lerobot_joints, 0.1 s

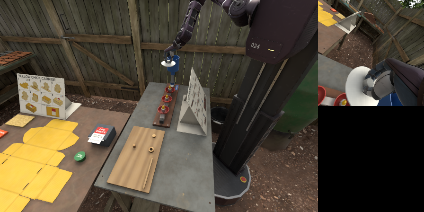R joints 34 114 -92 126 14 -47 130, 214 -515 341, 2 -1 -100, 46 -89 2, 14, tips 13 24 104, 20 51 106, 6 52 105, -9 35 47, -18 35 42. Torso joints 904. Base. Camera 765 279 758, -38 -66 -65, -85 52 -3
{"j1.pos": 34.5, "j2.pos": 113.9, "j3.pos": -91.6, "j4.pos": 126.1, "j5.pos": 13.8, "j6.pos": -47.0, "j7.pos": 129.7, "grip.pos": 18, "thumb_x.pos": 12.6, "thumb_y.pos": 24.4, "thumb_z.pos": 104.2, "index_x.pos": 20.5, "index_y.pos": 51.0, "index_z.pos": 105.6, "middle_x.pos": 5.6, "middle_y.pos": 51.6, "middle_z.pos": 105.5, "ring_x.pos": -8.8, "ring_y.pos": 35.0, "ring_z.pos": 47.0, "little_x.pos": -18.3, "little_y.pos": 34.8, "little_z.pos": 42.5, "t1.pos": 903.8, "forward.pos": 0.0, "left.pos": 0.0, "turn_left.pos": 0.0}

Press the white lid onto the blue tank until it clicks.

{"j1.pos": 34.2, "j2.pos": 119.2, "j3.pos": -95.2, "j4.pos": 121.4, "j5.pos": 18.9, "j6.pos": -41.5, "j7.pos": 133.4, "grip.pos": 1, "thumb_x.pos": 14.1, "thumb_y.pos": 41.9, "thumb_z.pos": 98.3, "index_x.pos": 18.0, "index_y.pos": 41.7, "index_z.pos": 102.6, "middle_x.pos": 4.9, "middle_y.pos": 43.0, "middle_z.pos": 102.2, "ring_x.pos": -8.5, "ring_y.pos": 34.8, "ring_z.pos": 47.3, "little_x.pos": -17.9, "little_y.pos": 34.9, "little_z.pos": 42.4, "t1.pos": 903.9, "forward.pos": 0.0, "left.pos": 0.0, "turn_left.pos": 0.0}
